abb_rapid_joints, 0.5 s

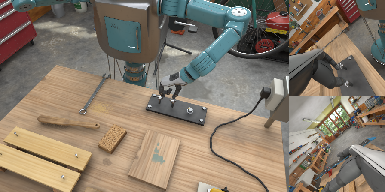R joints 105 33 -47 130 -128 83 -32, 449 -11 1340, 33 93 -14, 93 -35 -10, 96, tips 15 -12 123, 21 106 124, 4 106 125. L joints 113 77 -111 102 125 -62 -66, 441 338 939, 0 0 -100, -19 98 0, 15, tips 16 -26 124, 16 -68 125, 7 -43 74. Torso joints 266. Camera 1059 448 1609, -64 -23 -74, -34 94 0
T_ROB_R: MoveAbsJ [104.7,32.5,-47.2,130.0,-127.8,83.4,-31.7], vmax, fine, tool0;
T_ROB_R: g_MoveTo 96.0;
T_ROB_R: Set_thumb [15.0,-12.0,123.1];
T_ROB_R: Set_index [21.2,105.6,124.3];
T_ROB_R: Set_middle [4.0,106.3,125.3];
T_ROB_L: MoveAbsJ [112.5,76.9,-111.2,101.6,124.9,-62.2,-66.0], vmax, fine, tool0;
T_ROB_L: g_MoveTo 15.1;
T_ROB_L: Set_thumb [15.6,-25.6,124.3];
T_ROB_L: Set_index [15.5,-68.1,125.3];
T_ROB_L: Set_middle [6.6,-43.4,74.0];
Set_torso [266.4];

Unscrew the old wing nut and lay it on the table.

T_ROB_R: MoveAbsJ [104.7,32.6,-47.1,130.0,-127.8,83.3,-31.7], vmax, fine, tool0;
T_ROB_L: MoveAbsJ [108.3,58.7,-108.9,86.1,131.5,-88.0,-105.7], vmax, fine, tool0;
T_ROB_L: g_MoveTo 15.3;
T_ROB_L: Set_index [15.4,-67.8,125.2];
T_ROB_L: Set_middle [6.6,-43.5,74.3];
